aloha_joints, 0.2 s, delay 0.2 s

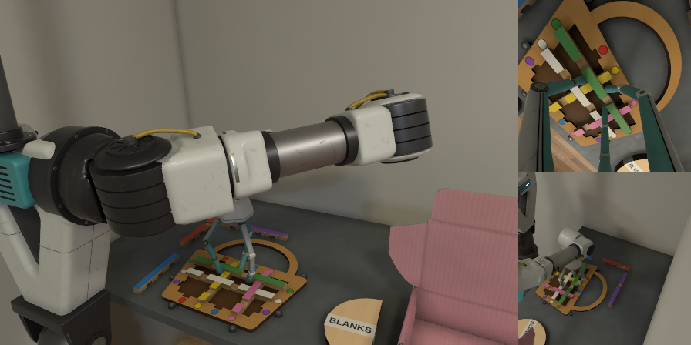R joints 99 47 -111 123 -96 73 -40, 368 -125 24, 1 1 -100, 46 -89 0, 50, tips 0 -45 199, 5 3 199, -37 22 200. Torso joints 358. Camera -295 -553 583, 82 44 -37, 46 -89 -5
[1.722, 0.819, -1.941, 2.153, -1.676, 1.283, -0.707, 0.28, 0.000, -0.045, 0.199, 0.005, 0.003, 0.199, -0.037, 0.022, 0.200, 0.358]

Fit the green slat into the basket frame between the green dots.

[1.717, 0.816, -1.942, 2.155, -1.682, 1.280, -0.701, 0.20, 0.000, -0.044, 0.199, -0.003, -0.001, 0.196, -0.032, 0.023, 0.199, 0.358]
